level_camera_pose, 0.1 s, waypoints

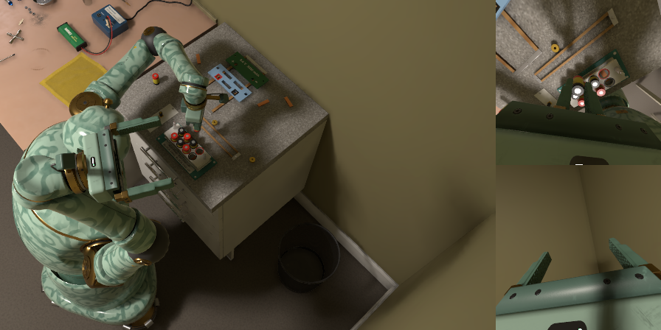R -120 763 405, 96 -10 24, 25 2 -97, 110. L -105 1397 851, 0 100 1, -13 1 -99, 22. Base. Camera 1508, 4 89 45, 100 -4 0
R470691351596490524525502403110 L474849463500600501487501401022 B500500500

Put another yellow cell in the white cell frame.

L471849443501600500495500400016 B500501500
